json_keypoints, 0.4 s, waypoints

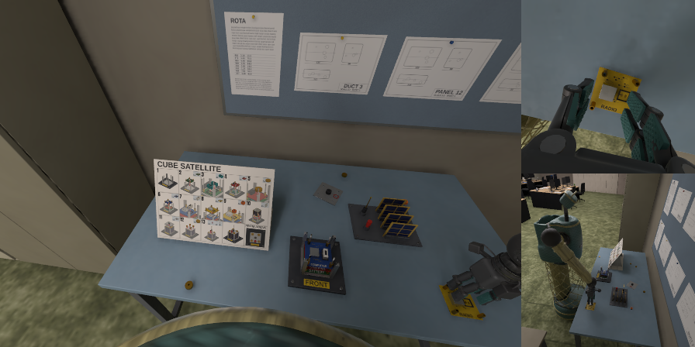R 525 -476 68, -1 0 -100, 15 -99 0, 54. Base. Camera 129 24 749, 70 22 -68, 30 -95 0
{"arm": {"points": [526.1, -476.5, 188.1, 519.6, -439.6, 68.2, 530.9, -513.2, 68.0]}, "base": [0.0, 0.0, 0.000]}

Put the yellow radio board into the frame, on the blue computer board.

{"arm": {"points": [524.2, -477.2, 179.1, 519.8, -447.0, 59.1, 529.0, -506.7, 59.0]}}
